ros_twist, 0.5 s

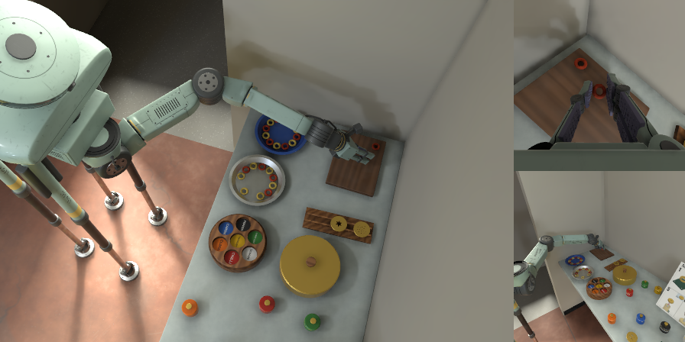R 927 403 63, 62 36 -70, 67 -70 24, 24. Base. Camera 883 -435 1473, -17 41 -90, 92 39 1

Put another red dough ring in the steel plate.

twist: {linear: {x: -0.194, y: -0.127, z: 0.027}, angular: {x: -0.08, y: 0.01, z: -0.54}}
gripper: {position: 0.034}
cmd_vel: {linear: {x: 0.000, y: 0.000}, angular: {z: 0.000}}
